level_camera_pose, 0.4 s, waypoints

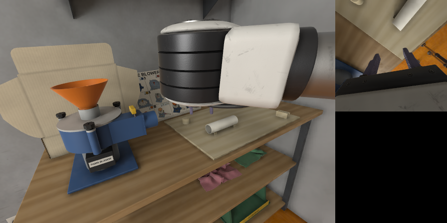R 111 222 549, 0 100 0, 99 0 -16, 64. Base. Camera 362, -3 36 93, 100 9 0
R528556387500600500599500484064 B500500500

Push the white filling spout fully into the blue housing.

R535560394500600499589500455064
